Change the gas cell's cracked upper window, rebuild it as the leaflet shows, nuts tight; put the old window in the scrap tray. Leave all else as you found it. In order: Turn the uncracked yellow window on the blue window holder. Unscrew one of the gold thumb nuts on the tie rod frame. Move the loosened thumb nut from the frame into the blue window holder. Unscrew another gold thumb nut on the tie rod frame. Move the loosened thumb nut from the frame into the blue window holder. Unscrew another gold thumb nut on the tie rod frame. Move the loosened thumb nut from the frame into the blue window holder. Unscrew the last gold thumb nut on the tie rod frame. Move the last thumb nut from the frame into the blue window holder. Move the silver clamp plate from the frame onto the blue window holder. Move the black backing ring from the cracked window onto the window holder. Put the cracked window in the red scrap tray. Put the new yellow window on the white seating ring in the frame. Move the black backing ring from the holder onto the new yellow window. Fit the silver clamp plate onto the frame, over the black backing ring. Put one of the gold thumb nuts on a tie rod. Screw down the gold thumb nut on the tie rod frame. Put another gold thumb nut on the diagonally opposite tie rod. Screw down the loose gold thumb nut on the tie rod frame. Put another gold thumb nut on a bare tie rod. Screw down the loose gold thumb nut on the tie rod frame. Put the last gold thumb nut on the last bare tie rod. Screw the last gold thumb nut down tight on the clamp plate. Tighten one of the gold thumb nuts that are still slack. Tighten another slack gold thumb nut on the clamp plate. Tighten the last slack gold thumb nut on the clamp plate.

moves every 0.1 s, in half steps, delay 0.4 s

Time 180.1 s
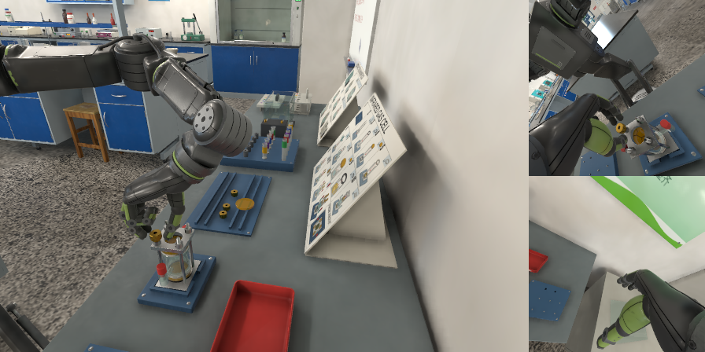C528 R428508259500600500591500458096t515488623i521606624m504606625r487607622l472604602e350494226 L456580351488599489597510480025t515473624i524433625m506433625r490460566l478461559e440521406

Lt500496500i500500499m501500500
L499498502t501496499i499503499m500502499
L499498502501492498500t502490496i499506498m500505497r500500497l501500498
L497498503500470500500t502484494i498509497m499509496
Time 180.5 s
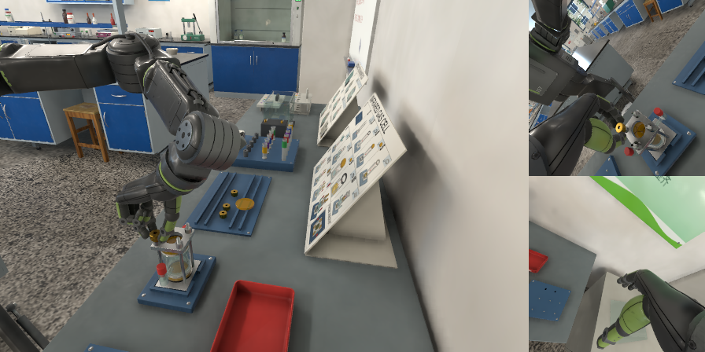C528 R428508259500600500591500458096t515488623i521606624m504606625r487607622l472604602e350493226 L456580351487599493589509455014t515468624i524439626m506439626r490460566l478461559e441520397

L498498506500444500500r500500497l501499497
L498498506500416500500t502487496i499508498r500500497e489504567
L496498505500394500500t503486496i499508498r500500497l500500498
L496498505500384500500t503485495i499509497m500508497r500500497l500500498e468500610
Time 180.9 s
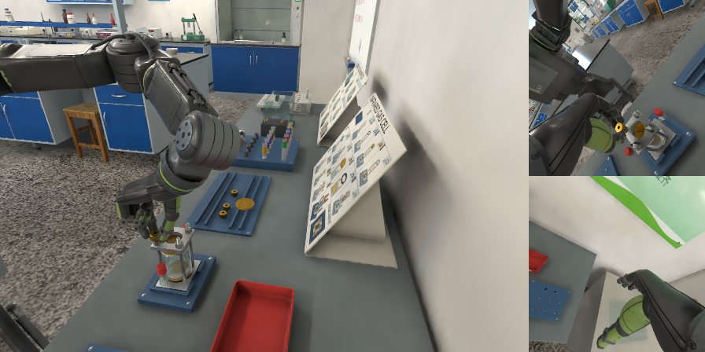C528 R428508259500600500591500458096t515488623i521606624m504606625r487607622l472604602e350493226 L456580351488599492592509463011t515466624i524440625m506440625r490460564l479461558e441520399

L496498505500382500500r500500497l500500498
L496498505500382500500l500499498e447496613
L495498503499386502500r500499497l500499498
L496498502497402500500e449488575
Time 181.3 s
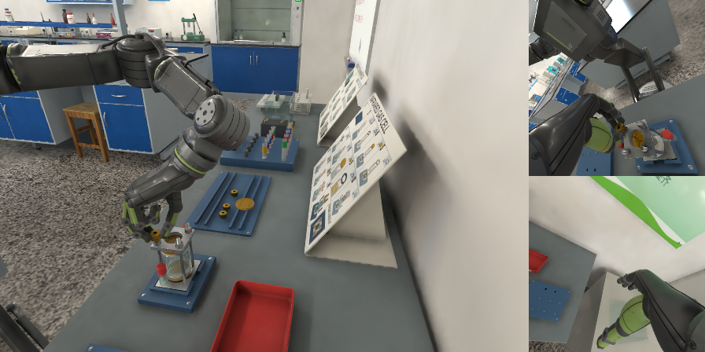C528 R428508259500600500591500458096t515488623i521606624m504606625r487607622l472604602e350493226 L456580351494599487597509524010t514466624i524440626m506441625r490460561l479460555e439521412

L497498500498416499500
L497498500501424498500r499499499l500499498e467480538
L497498500498432499500
L496498499498442499500
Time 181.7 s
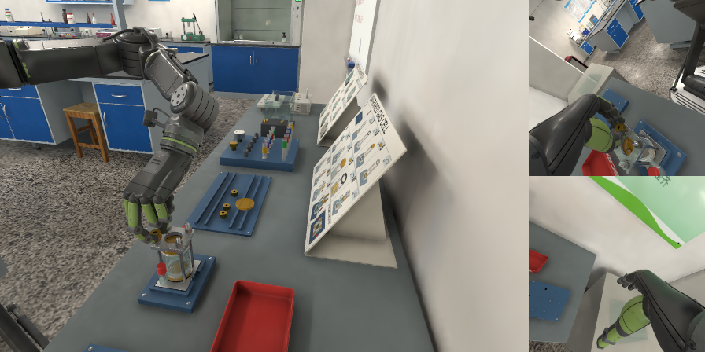C528 R428508259500600500591500458096t515488623i521606624m504606625r487607622l472604602e350493226 L456581351506599488538509592010t514465624i525440625m506441625r490459557l478459552e425519438

L496498499500446500500t503486495i497510497r500498499e491502511
L496498499500446500500i497509497
L496498499500442500500t502491497i498507498m500505498
L496498499501440498500t502489497
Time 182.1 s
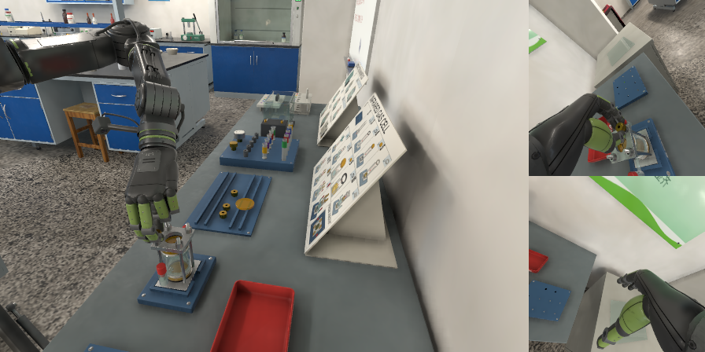C528 R428508259500600500591500458096t515488623i521606624m504606625r487607622l472604602e351494227 L456581352511599492493508599010t515465624i525440625m506441625r490458556l478458551e420516444

L498498499501438498500t502487496i498509497m500506497
L498498499500436500500t502485495i498510496m500508496
L498498496500424500500i498510497e543494444
L500498497500410500500m500507497
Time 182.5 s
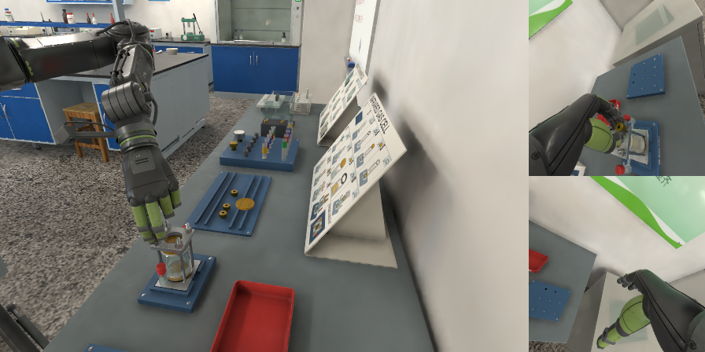C528 R428508259500600500591500458096t515488623i521606624m504606625r487607622l472604602e351493226 L455581352513599499448508585010t515466624i524440626m506441625r490457556l478458550e419516445

L501498496500400500500t502486495i498508497m500506497e562484395
L501498496501390498500t502485495i498509497
L501498496501384498500e551492364
L500500497502382501500e534478368
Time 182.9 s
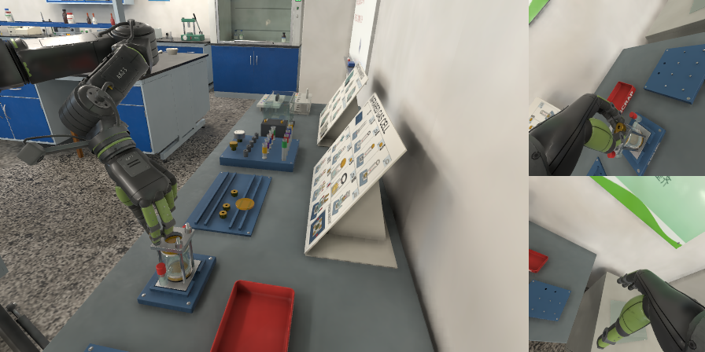C528 R428508259500600500591500458096t515488623i521606624m504606625r487607622l472604602e351493226 L455581352512599505415507552010t515466624i524440625m506442625r490457556l478458550e425516439

L500500500503382503500e516450371
L502498501504382501500e503444384
L504498501503382500500t505484494e496462404
L503498503500382500500e495484432
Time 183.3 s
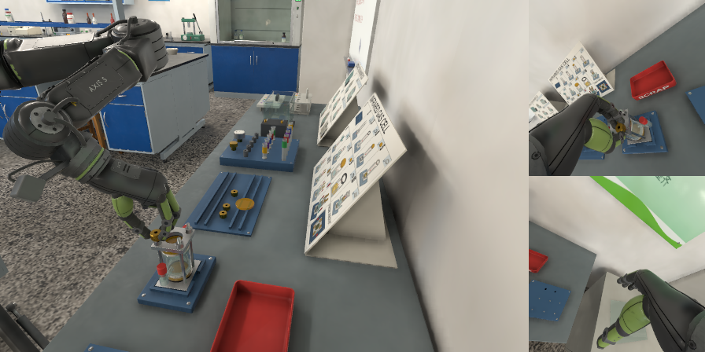C528 R428508259500600500591500458096t515488623i521606624m504606625r487607622l472604602e351493226 L456580351503599512408508462010t514466624i524441625m507441624r490457556l478458550e439513408

L502498504499394502500e495490451
L502498504499416502500
L503498503499444502500t502492498i499504499m500503499
L500498503499472502500t499500500i500501500m500500501
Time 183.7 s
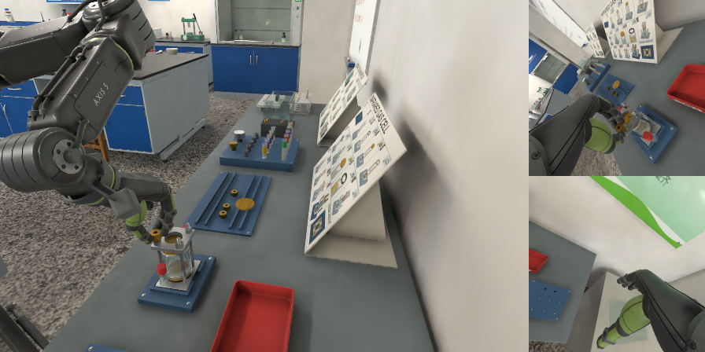C528 R428508258500600500591500458096t515488623i521606624m504606625r487607622l472604602e350493226 L456580351492599512471509405010t515466624i524441625m507441624r490457556l478458550e439504388

L499498502499490502500t500502500i500498500m500498500
L499500502499496502500t500504500i500496500m500496500
Lt501505500i500493500m500493499r500501502l500501501
Lt501505500m500493500r500504504l501502505
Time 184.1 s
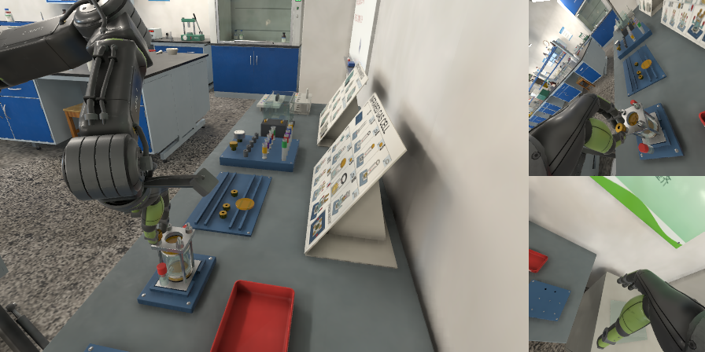C528 R428508259500600500591500458096t515488623i521606624m504606625r487607622l472604602e350493226 L456580351488599508514509401012t514467624i524441626m507441625r490457556l478458550e439505385

Lt501502500i499496500m500496500r500501505l500501504
L497496500498512499500i499499500r500501503l501502504
L497492500498534499500r500499504l500501504e496482499
L497490500500562500500l501501504e493472502
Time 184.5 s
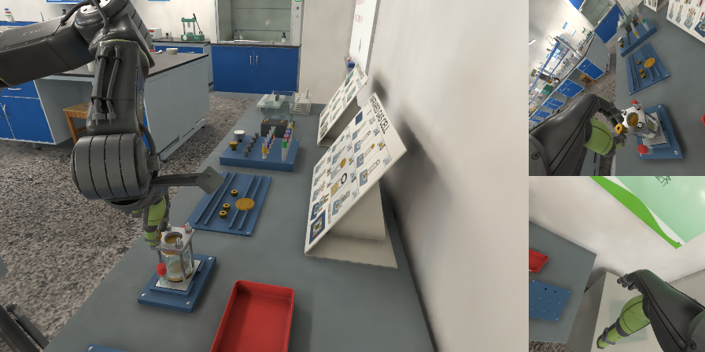C528 R428508259500600500591500458096t515488623i521606624m504606625r487607622l472604602e350493226 L456580351487599507515509402023t515473624i524434625m507434625r490458558l478459552e439505385

L494490500500590500500r500499503e491468513
L494494500500606500500r500500502e491468529
L496496502500610500500l500500501
L495496503498610499500r500501501
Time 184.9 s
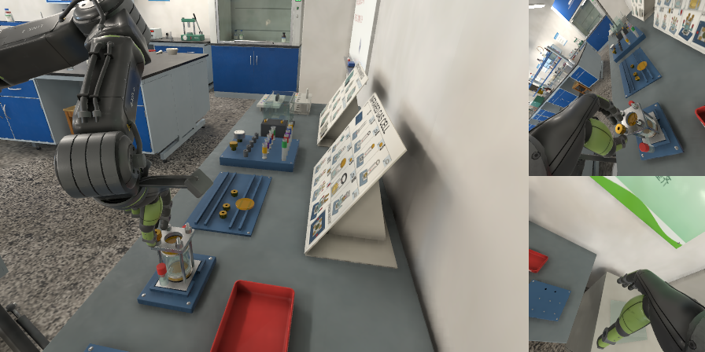C528 R428508259500600500591500458096t515488623i521606624m504606625r487607622l472604602e350493226 L456579351489599509498508400025t515473624i524433625m507433625r490459562l478461557e439503385

L495498503497610500500r500501501e495502588
L495500503499610502500e497540619
L497498503498610499500e486556639
L498498506498610499500r500500501e467562648
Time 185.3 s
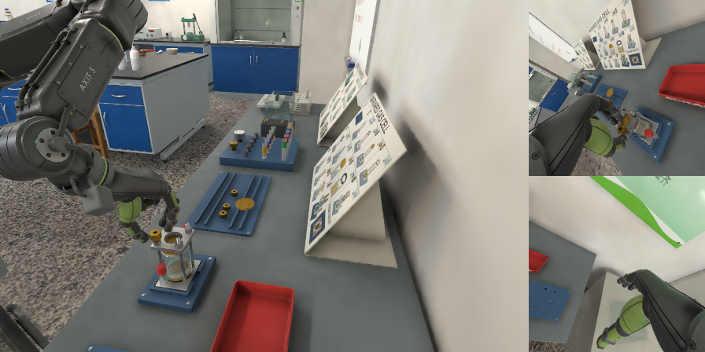C528 R428508259500600500591500458096t515488623i521606624m504606625r487607622l472604602e350493226 L456579351500599514421508440025t515473624i524433625m507433625r490459565l479461559e436496395

L498498506498610499500
L500498506498600499500
L499498504497586500500
L500498503499578502500
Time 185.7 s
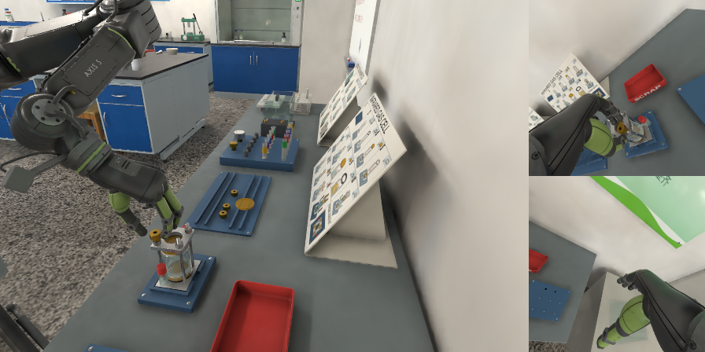C528 R428508259500600500591500458096t515488623i521606624m504606625r487607622l472604602e350493226 L455579351509599510402507519025t515473624i524433625m507433625r490460566l479461559e432505423

L502498501499568502500e473498532
L503498503497556500500
L503496503497550500500
L500496503498550499500e496510507
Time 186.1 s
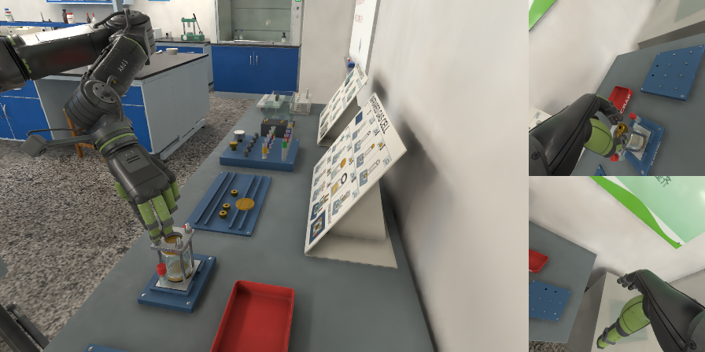C528 R428508259500600500591500458096t515488623i521606624m504606625r487607622l472604602e350493226 L455579351513599502437507577025t515473624i524433625m507433625r490460566l479461559e421511442

L502498501500550500500e504522501
L502500501500554500500e511530494
L500498500500560500500e515536492
L497496500498562499500
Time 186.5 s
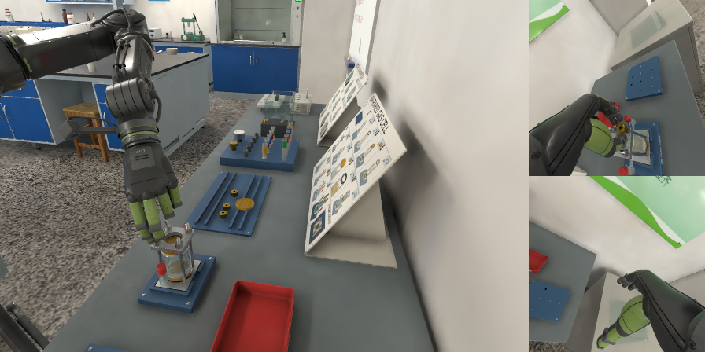C528 R428508259500600500591500458096t515488623i521606624m504606625r487607622l472604602e351493226 L456579351512599495473508596025t515473624i524433625m507433625r490460566l479461559e418511445

L498498499500570500500e530532468
L500498500500590500500
L500498500499606502500
L501496496498610499500
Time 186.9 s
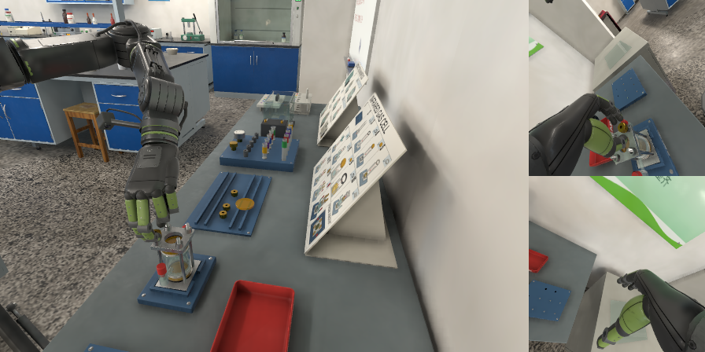C528 R428508259500600500591500458096t515488623i521606624m504606625r487607622l472604602e351493226 L456579352509599491509508599025t515473624i524433625m507433625r490460566l479461559e420516444

L501500496498612499500e553502390
L500500497501612498500
L500502497503612497500e535492383
L497504497503612497500e525486389
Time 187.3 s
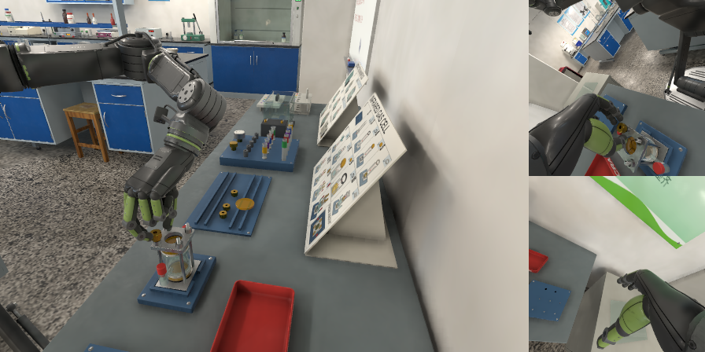C528 R428508259500600500591500458096t515488623i521606624m504606625r487607622l472604602e350493226 L456579351500599485578510562025t515473624i524433625m507433625r490460566l479461559e432523428

L498502499503596497500t500497501i500505500m500504501
L500500500503562497500
L502500501503532497500t500496500i500506500m500505500
L500500503t500494500i500506500m500506500
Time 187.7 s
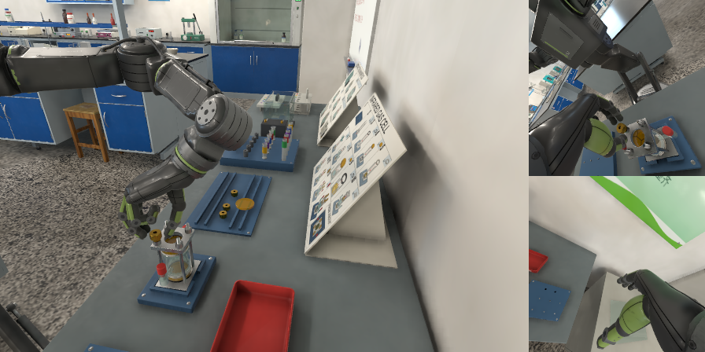C528 R428508259500600500591500458096t515488623i521606624m504606625r487607622l472604602e350493226 L456580351489599489598509484025t515473624i524433625m507433625r490460566l479461559e440522405

L499500502501504498500i500501500m500506500
L499498502t500495500m500501500
Lt500496499i499504499m499503499
L499498502500488500500t501490497i499508498m499506497r500500498l500500498
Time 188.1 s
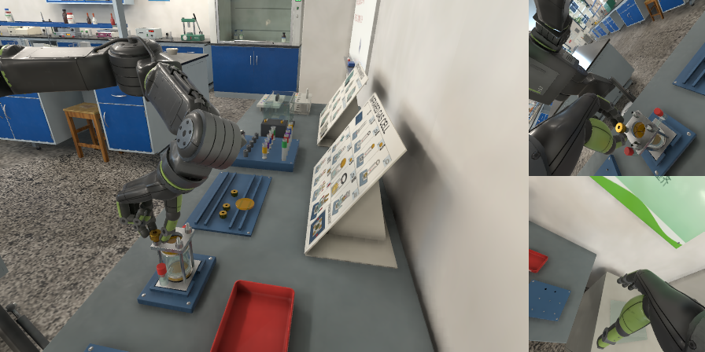C528 R428508259500600500591500458096t515488623i521606624m504606625r487607622l472604602e350493226 L456580351487599493589509455015t515469624i524439626m507438626r490460566l479461559e441521398

L497498503502464501500t501486495i499511497m499509496r500500497l501500497e498500517
L498498506500434500500
L498498506501406498500t502485495i498510497m500509496r500500497l501499497
Re503500500 L496498505500390500500t503483494i497510497m500510496r500500497e477502599
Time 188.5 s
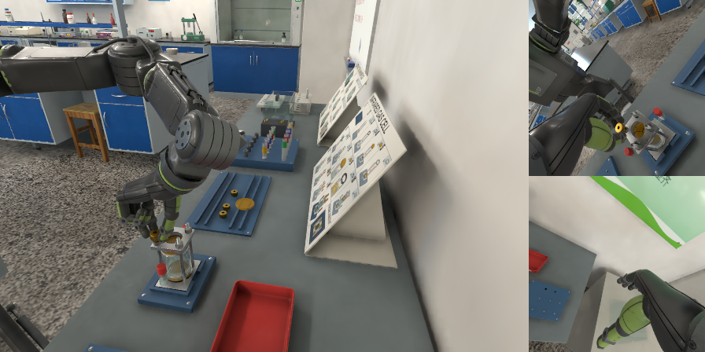C528 R428508259500600500591500458096t515488623i521606624m504606625r487607622l472604602e350493226 L456580351487599493590509457012t515466625i524440626m506439626r490460566l479461559e441522398

L496498505500382500500r500500497l500500498
L496498505500382500500t504483494r500500497l500500498e453496615
L497498503498382499500i498511496l500500498
L496498502498388499500i498512496r500499497l500499498
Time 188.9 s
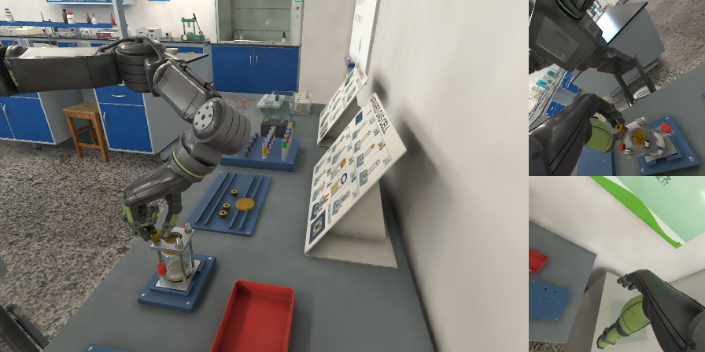C528 R428508259500600500591500458096t515488623i521606624m504606625r487607622l472604602e350493226 L456580351493599488598509520010t514466624i524441626m506440626r490460562l479460555e438522414

L496498502498404499500e451488569
L499498502498416499500
L497498500498426499500r499499498l500499499
L497498500498434499500e478484523
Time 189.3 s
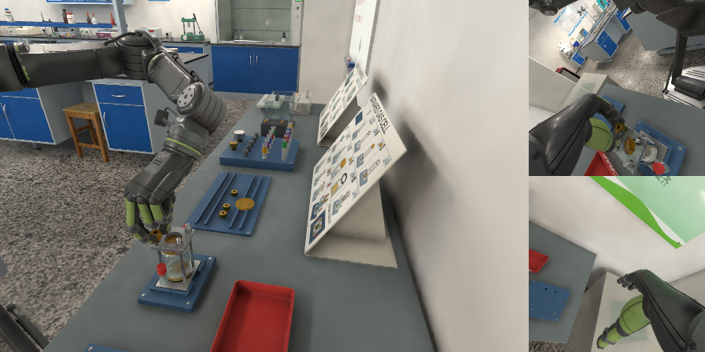C528 R428508259500600500591500458096t515488623i521606624m504606625r487607622l472604602e350493226 L456580351505599488548508587010t515465624i524441626m506440626r490460559l479460553e427521437

L497498500500440500500
L497498500500444500500r500498499l500499499e492502509
L496500499500442500500e498518506
L497500500501436498500
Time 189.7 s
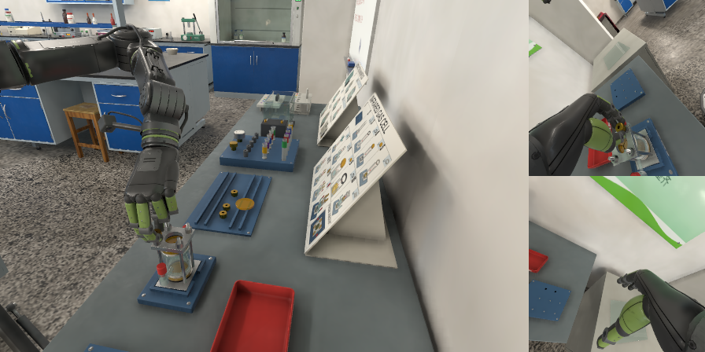C528 R428508259500600500591500458096t515488623i521606624m504606625r487607622l472604602e351494226 L456580352510599492499508600010t515465624i525441626m506440626r490458557l478459552e420519444

L498498499501434498500
L498498499500432500500
L500498497500422500500
L500498497501410498500
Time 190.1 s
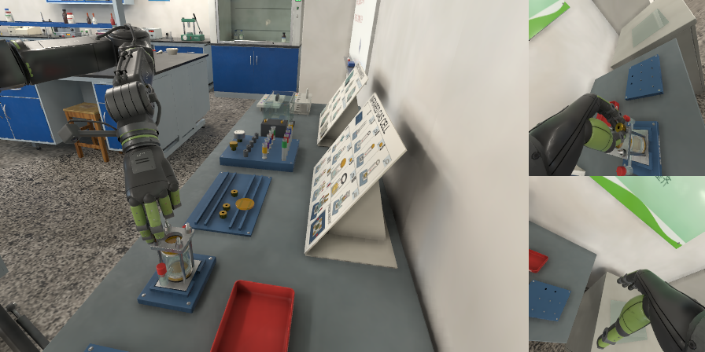C528 R428508259500600500591500458096t515488623i521606624m504606625r487607622l472604602e351494226 L456580352512599497457508590010t515465624i525441626m506441626r490457556l478458551e418519446

L501498498501400498500e564494402
L501498498500390500500
L503500497500384500500e554498367
L500502497504382501500e541476367
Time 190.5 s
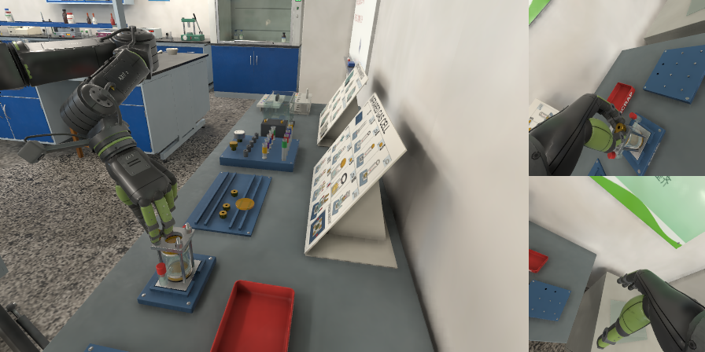C528 R428508259500600500591500458096t515488623i521606624m504606625r487607622l472604602e351494226 L455580351511599506411507546010t515466624i525441626m506442625r490457556l478458551e427520436

L500500500504382501500m500506497e522440371
L502500501504382501500e506426383
L500498503502382501500e494434400
L502498504502382501500e490454420
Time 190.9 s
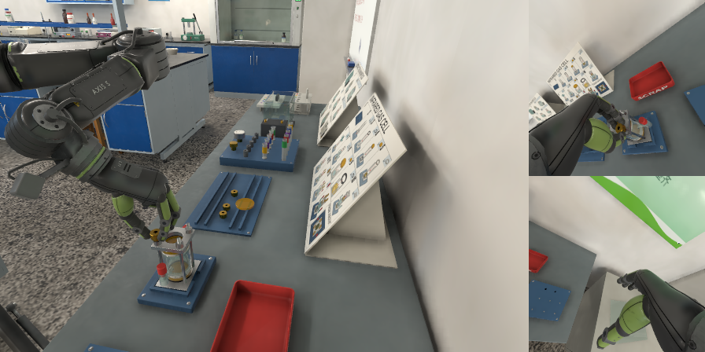C528 R428508259500600500591500458096t515488623i521606624m504606625r487607622l472604602e351493226 L456580351503599513407508464010t514467624i524443626m506442625r490457556l478458551e439517410

L502498504502392501500e493482444
L500498503500414500500e496496468
L500498503497444500500t503490497i498506498m500504498
L500498503499472502500t500499500i500501500m500501500
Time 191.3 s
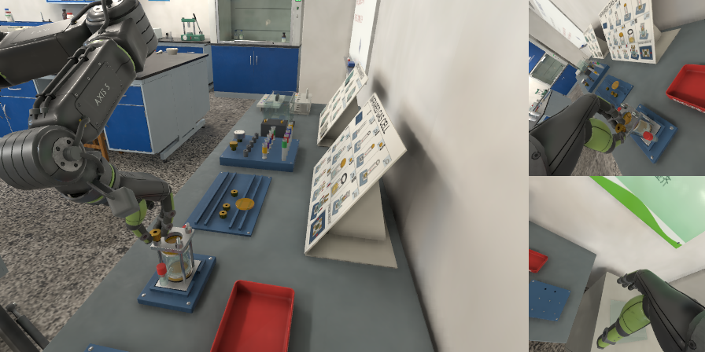C528 R428508258500600500591500458096t515488623i521606624m504606625r487607622l472604602e351493226 L456580351492599512469509405010t514467624i524443626m506441625r490457556l478458551e439504388

L500498503500490500500t500502500i500498500m500499500
Lt500504500i500496500m500497500
Lt501507499i500490499m500493499r500501502l500501501
Li500490499m500493499r500502504l500501503
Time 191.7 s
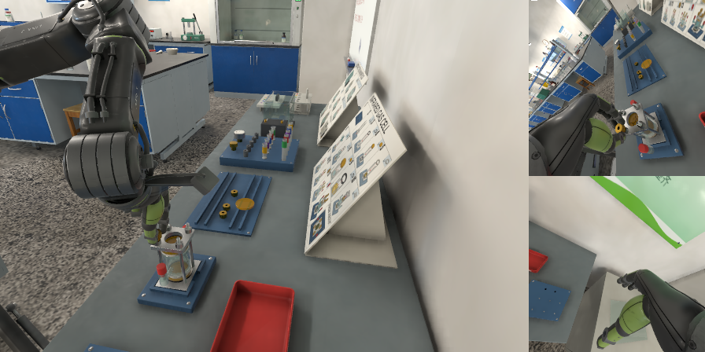C528 R428508259500600500591500458096t515488623i521606624m504606625r487607622l472604602e351493226 L456580351487599507513508401011t514467624i524442626m507440625r490457556l478458551e439504384

Lt501502500i500494500m500495500r500504505l501502506
Li499499500m500499500r500502506l501501504
L497498500500502500500r500500504
L497496500500520500500m500501500r500499503l501502503
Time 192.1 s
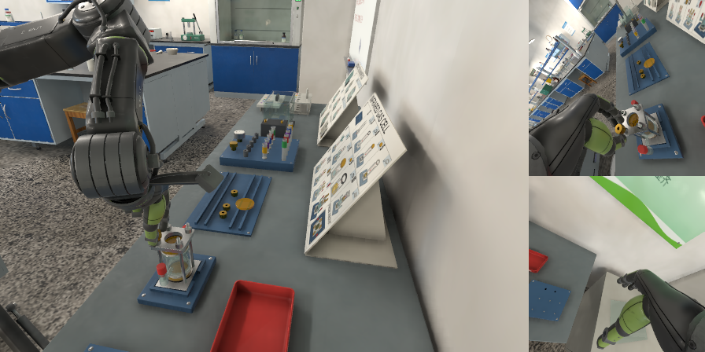C528 R428508259500600500591500458096t515488623i521606624m504606625r487607622l472604602e350493226 L456580351487599507515509402025t514474624i524434625m507434625r490458557l478459552e439504384

L496492499500546500500r500500502
L494490500500574500500r500500502l500501503e492470509
L494492500497596500500r500500502e490464521
L496494502500608500500e491468535
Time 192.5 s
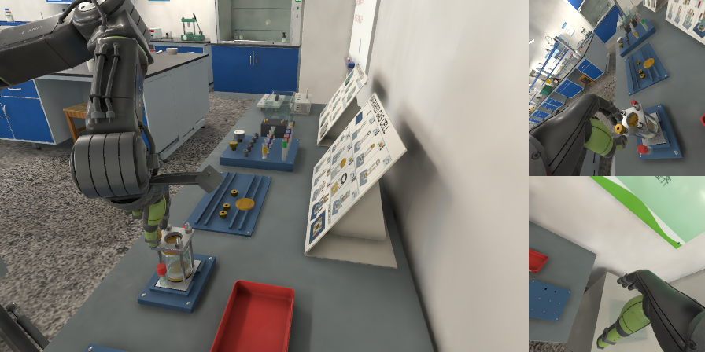C528 R428508259500600500591500458096t515488623i521606624m504606625r487607622l472604602e350493226 L456580351488599508509509401026t514474624i523433625m507433625r490459563l479460556e439504384

L496496502500610500500
L495498503500610500500e495492573
L495498503498610499500e498520604
L496498502497610500500e494550629
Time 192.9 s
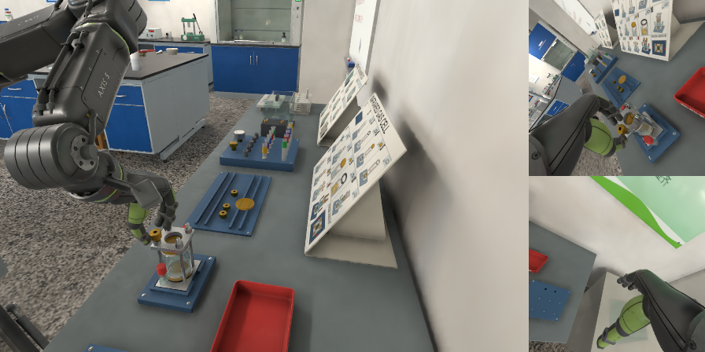C528 R428508259500600500591500458096t515488623i521606624m504606625r487607622l472604602e350493226 L456579351495599513445508417026t514474624i523433625m507433625r490460566l478461559e437497389

L496498505497610500500e478562645
L498498506498610499500
L498498506498608499500
L499498504498596499500
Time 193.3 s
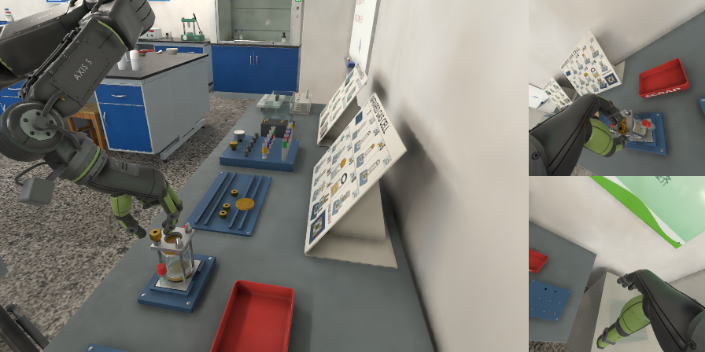C528 R428508259500600500591500458096t515488623i521606624m504606625r487607622l472604602e351493226 L455579351505599513403508476026t514474624i523433625m507433625r490460566l478461559e436497403

L499498504497580500500
L502498504499572502500
L503498503499564502500
L503498503497554500500
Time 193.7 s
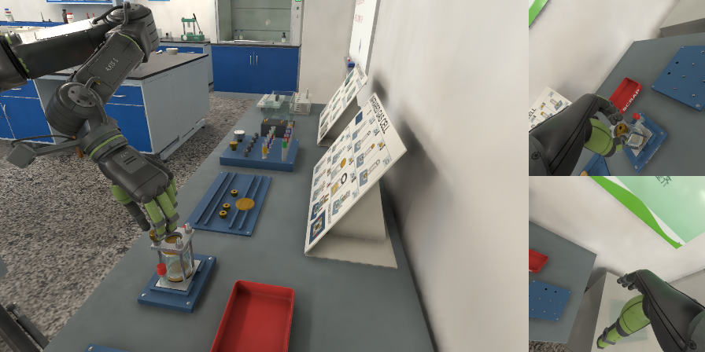C528 R428508259500600500591500458096t515488623i521606624m504606625r487607622l472604602e351494226 L455579351513599505421507560026t514474624i523433625m507433625r490460566l478461559e424509437

L502498501497550500500
L502496501498550499500e500510503
L502496501500552500500e507524498
L500500500500556500500e513532491
